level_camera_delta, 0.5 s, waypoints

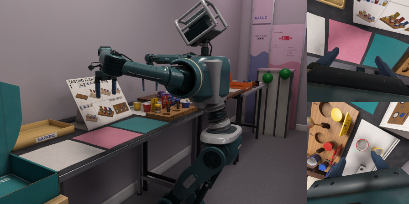R -21 258 1793, 1 100 -1, -100 1 -7, 76. L -240 219 1349, 0 100 0, 51 0 86, 110. Base. Camera 1263, 0 19 98, 100 0 0

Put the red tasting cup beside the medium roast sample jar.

R480558498500500501500 L500500500500500500500 B500500500
